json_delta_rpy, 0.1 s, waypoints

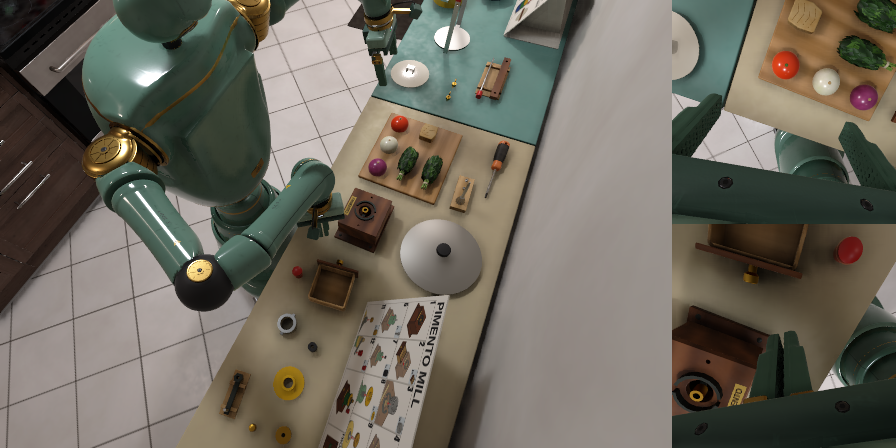R 413 -110 107, 6 -8 -99, -82 -58 0, 3. L 397 352 235, 23 4 -97, 14 -99 -1, 110. Base. Camera 643 -427 940, -23 38 -90, 91 42 -5

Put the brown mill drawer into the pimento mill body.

{"right": {"position": {"x": 54.7, "y": -24.8, "z": -15.2}, "rotation": {"roll": -0.1, "pitch": 0.1, "yaw": -22.5}, "grip": 0.41}, "left": {"position": {"x": -0.8, "y": 0.4, "z": 0.6}}, "base": {"forward": 0.4, "left": 0.3, "turn_left": 0.0}}
